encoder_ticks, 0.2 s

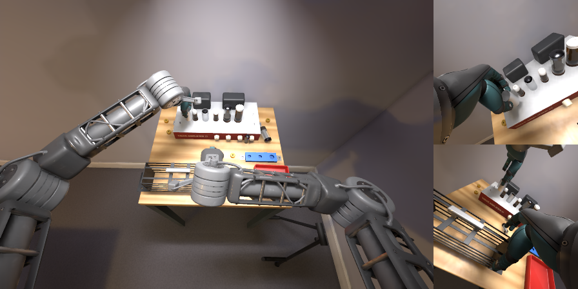R joints 61 19 -75 118 29 -104 82, 443 30 121, 0 0 -100, 100 -1 0, 89, tips 15 -5 124, 24 98 126, 7 98 125, -10 41 66. L joints 74 30 -72 84 46 -74 52, 677 125 146, 0 1 -100, -100 1 0, 23, tips 15 -28 124, 24 -66 126, 6 -67 125, -10 -41 61. Torso joints 401. Head 1 59. Camera 228 1 649, 51 1 -86, 2 -100 0
2745,2264,1197,3388,2383,860,2983,89,15,-5,124,24,98,126,7,98,125,-10,41,66,2886,2395,1231,3001,2570,1206,2635,23,15,-28,124,24,-66,126,6,-67,125,-10,-41,61,401,2059,2720

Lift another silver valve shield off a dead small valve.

2746,2264,1197,3388,2383,859,2983,89,15,-6,124,23,98,126,7,98,125,-10,41,66,2870,2377,1229,2904,2572,1273,2581,8,16,-32,123,24,-63,125,6,-65,125,-10,-41,61,400,2057,2719
